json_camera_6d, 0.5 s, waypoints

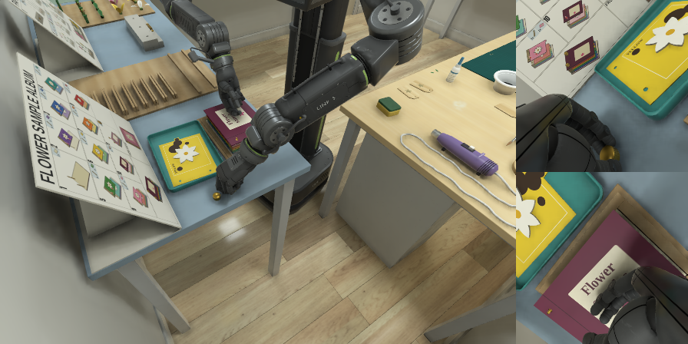R -59 -175 773, 49 79 -37, -12 48 87, 18, tips 13 24 104, 20 55 105, 5 55 105, -8 34 56, -18 33 50. L -64 36 691, -1 64 77, 93 -28 24, 12, tips 13 -25 105, 20 -49 106, 6 -50 106, -8 -34 55, -18 -33 50. Base. Camera 1368, 1 -64 -77
{"right": {"position": [-0.059, -0.175, 0.773], "rotation": [-0.865, 0.380, -0.328, -0.118, 0.481, 0.869], "gripper": 0.018, "thumb": [0.013, 0.024, 0.104], "index": [0.020, 0.055, 0.105], "middle": [0.005, 0.055, 0.105], "ring": [-0.008, 0.034, 0.056], "little": [-0.018, 0.033, 0.050]}, "left": {"position": [-0.064, 0.036, 0.691], "rotation": [-0.370, -0.715, 0.592, 0.929, -0.281, 0.242], "gripper": 0.012, "thumb": [0.013, -0.025, 0.105], "index": [0.020, -0.049, 0.106], "middle": [0.006, -0.050, 0.106], "ring": [-0.008, -0.034, 0.055], "little": [-0.018, -0.033, 0.050]}, "base": [0.000, 0.000, 0.000]}

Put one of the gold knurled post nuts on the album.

{"right": {"position": [-0.059, -0.172, 0.776], "rotation": [-0.866, 0.378, -0.327, -0.114, 0.487, 0.866], "gripper": 0.022, "thumb": [0.013, 0.025, 0.104], "index": [0.020, 0.055, 0.105], "middle": [0.006, 0.062, 0.106], "ring": [-0.008, 0.034, 0.056], "little": [-0.018, 0.033, 0.050]}, "left": {"position": [-0.041, -0.042, 0.679], "rotation": [-0.542, -0.649, 0.534, 0.840, -0.413, 0.351], "gripper": 0.000, "thumb": [0.014, -0.040, 0.100], "index": [0.019, -0.042, 0.103], "middle": [0.005, -0.042, 0.103], "ring": [-0.008, -0.034, 0.051], "little": [-0.017, -0.033, 0.046]}, "base": [0.000, 0.000, 0.000]}
